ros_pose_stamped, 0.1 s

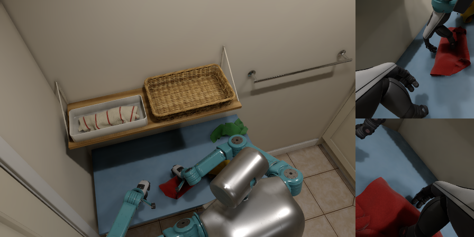R 449 120 28, 0 0 -100, 99 12 0, 57, tips 15 11 124, 22 83 125, 4 83 125. L 417 316 87, 0 0 -100, -86 51 0, 44, tips 15 -18 124, 21 -76 125, 4 -76 125. Base. Camera -146 358 1386, 56 -24 -79, -43 -90 -3
right_pose: {position: {x: 0.4485, y: 0.1202, z: 0.0277}, orientation: {x: 0.664, y: 0.748, z: 0.001, w: 0.001}}
right_gripper: {position: 0.0569}
right_thumb: {thumb_x: 0.0149, thumb_y: 0.0109, thumb_z: 0.1244}
right_index: {index_x: 0.0215, index_y: 0.0827, index_z: 0.1254}
right_middle: {middle_x: 0.0039, middle_y: 0.0830, middle_z: 0.1253}
left_pose: {position: {x: 0.4175, y: 0.3157, z: 0.0867}, orientation: {x: 0.493, y: -0.870, z: 0.002, w: 0.000}}
left_gripper: {position: 0.0436}
left_thumb: {thumb_x: 0.0147, thumb_y: -0.0178, thumb_z: 0.1242}
left_index: {index_x: 0.0214, index_y: -0.0764, index_z: 0.1254}
left_middle: {middle_x: 0.0040, middle_y: -0.0765, middle_z: 0.1254}
base: {forward: 0.0000, left: 0.0000, turn_left: 0.000}

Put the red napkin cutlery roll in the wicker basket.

right_pose: {position: {x: 0.4485, y: 0.1202, z: 0.0217}, orientation: {x: 0.664, y: 0.748, z: 0.001, w: 0.001}}
right_thumb: {thumb_x: 0.0151, thumb_y: 0.0114, thumb_z: 0.1243}
right_index: {index_x: 0.0214, index_y: 0.0822, index_z: 0.1254}
right_middle: {middle_x: 0.0039, middle_y: 0.0824, middle_z: 0.1253}
left_gripper: {position: 0.0439}
left_thumb: {thumb_x: 0.0148, thumb_y: -0.0175, thumb_z: 0.1242}
left_index: {index_x: 0.0213, index_y: -0.0761, index_z: 0.1253}
left_middle: {middle_x: 0.0041, middle_y: -0.0761, middle_z: 0.1254}
base: {forward: 0.0001, left: -0.0001, turn_left: 0.000}
